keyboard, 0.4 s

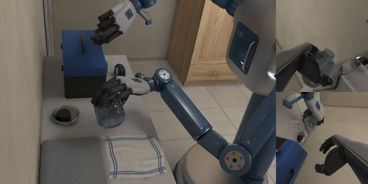R -118 549 1193, -84 55 3, -3 2 -100, 62, tips 22 25 176, 33 108 178, 9 108 178, -14 57 94, -30 56 85. L -56 728 924, -61 63 -48, 53 78 34, 99, tips 24 -2 178, 30 -121 178, 5 -124 178, -18 -126 173, -39 -121 155. Camera 864, 6 57 82, 99 -11 0

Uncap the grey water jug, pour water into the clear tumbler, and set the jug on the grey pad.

L> k4 l1 x17 thumb 1 -3 -2 index 0 2 0 middle 0 2 -1 little 0 1 1
